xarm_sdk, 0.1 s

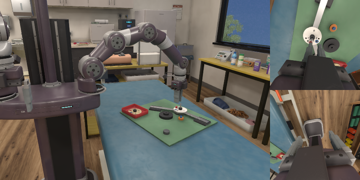R 340 -75 277, 0 0 -100, 0 -100 0, 94. L 19 682 95, 0 1 -100, 51 -86 -1, 20. Base. Camera 943 120 518, -90 29 -33, 30 95 1
right.set_servo_cartesian([340.1, -75.0, 276.9, 179.9, 0.0, 0.0])
right.set_gripper_position(850)
left.set_servo_cartesian([18.6, 681.7, 94.7, -179.4, -0.4, 30.3])
left.set_gripper_position(179)
base.move(0.0, 0.0, 0.0)

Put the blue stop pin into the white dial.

right.set_servo_cartesian([340.9, -74.7, 276.7, 180.0, 0.0, 0.0])
left.set_servo_cartesian([66.6, 668.4, 97.6, -179.8, -0.6, 44.8])
left.set_gripper_position(206)
base.move(0.1, 0.0, 0.0)
